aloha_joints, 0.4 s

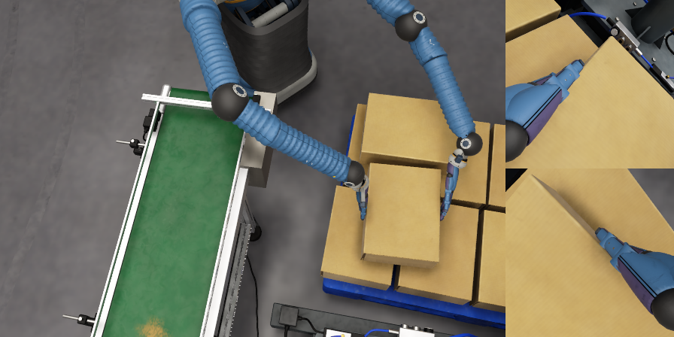R joints 133 21 -138 76 118 -27 173, 1042 -92 463, 63 63 -45, -26 -37 -89, 30, tips 62 120 83, 27 160 112, 4 171 118, -19 162 113. L joints 98 15 -74 34 122 -56 33, 1074 43 439, -32 -89 -33, -82 8 57, 31, tips 62 -120 84, 27 -161 111, 4 -172 117, -18 -163 112. Torso joints 28. Camera 1377 -683 2343, -36 13 -92, 56 82 -10
[1.714, 0.269, -1.283, 0.590, 2.126, -0.982, 0.567, 0.27, 0.062, -0.120, 0.084, 0.027, -0.161, 0.111, 0.004, -0.172, 0.117, -0.018, -0.163, 0.112, 2.317, 0.359, -2.417, 1.325, 2.052, -0.476, 3.018, 0.26, 0.062, 0.120, 0.083, 0.027, 0.160, 0.112, 0.004, 0.171, 0.118, -0.019, 0.162, 0.113, 0.028]

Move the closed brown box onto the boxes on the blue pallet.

[1.711, 0.252, -1.271, 0.563, 2.142, -1.013, 0.540, 0.14, 0.062, -0.120, 0.084, 0.027, -0.155, 0.117, 0.004, -0.165, 0.125, -0.018, -0.158, 0.117, 2.311, 0.365, -2.414, 1.329, 2.042, -0.432, 3.025, 0.12, 0.062, 0.121, 0.084, 0.027, 0.157, 0.115, 0.004, 0.164, 0.126, -0.018, 0.158, 0.117, 0.027]
